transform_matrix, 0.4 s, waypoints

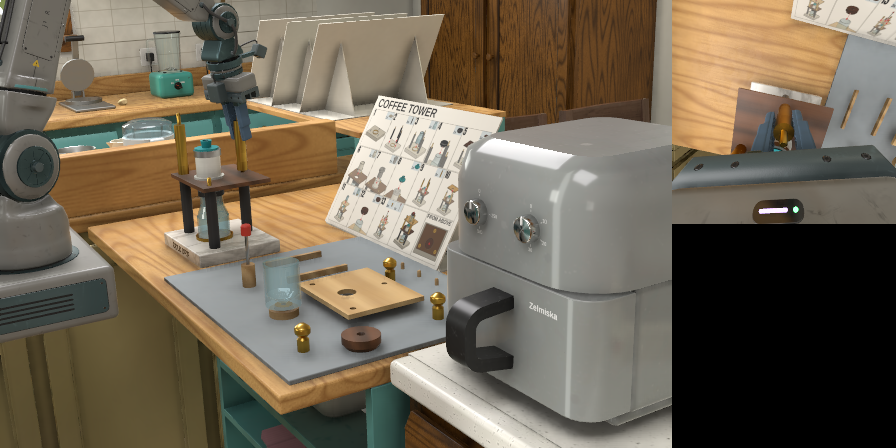R 518 153 1120, 17 5 -98, 32 -95 0, 21. Base. Camera -153 -1482 1422, 45 85 -27, 87 -48 -5
matrix: 0.933 0.317 0.173 0.518 0.312 -0.948 0.054 0.153 0.181 0.003 -0.983 1.120; gripper: 0.021
base: 0.000 0.000 0.000

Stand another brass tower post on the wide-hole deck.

matrix: 0.932 0.318 0.173 0.518 0.312 -0.948 0.059 0.154 0.182 -0.001 -0.983 1.114; gripper: 0.000
